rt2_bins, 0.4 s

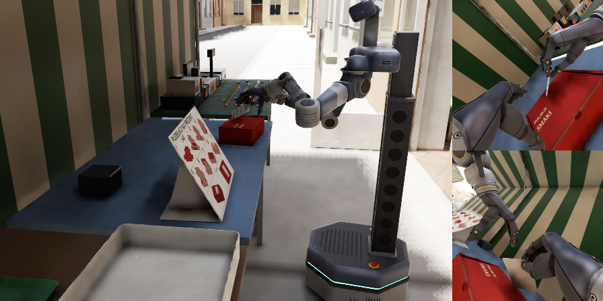R 578 19 969, 49 73 -48, 26 40 88, 0, tips 16 42 124, 21 54 125, 4 51 125, -12 47 120, -28 49 109. L 549 133 967, 43 -1 -90, -84 35 -41, 96, tips 15 13 123, 21 -106 124, 4 -106 126, -12 -107 122, -28 -104 102. Base. Camera 87 2020 1398, 28 -91 -31, -96 -29 -1

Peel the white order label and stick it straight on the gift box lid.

0 116 129 99 129 129 128 255 128 128 128 128 128 128 128 128 128 128 128 128 128 128 128 128 128 128 128 128 128 0 128 128 128 128 128 128 128 128 128 128 128 128 128 128 128 128 128 128
